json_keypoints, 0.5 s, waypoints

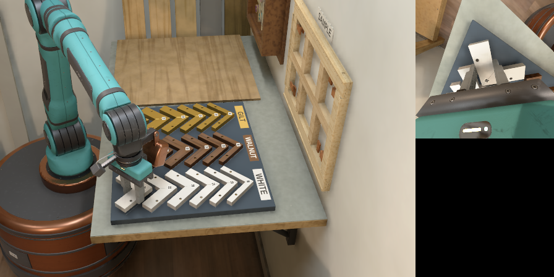R 276 -679 43, 0 0 -100, -62 78 0, 35. Camera 254 -1600 946, 18 76 -62, 97 -23 0
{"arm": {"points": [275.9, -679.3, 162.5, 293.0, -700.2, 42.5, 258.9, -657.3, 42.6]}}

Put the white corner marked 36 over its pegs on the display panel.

{"arm": {"points": [275.8, -678.9, 151.8, 282.2, -686.3, 31.8, 269.5, -670.3, 31.9]}}
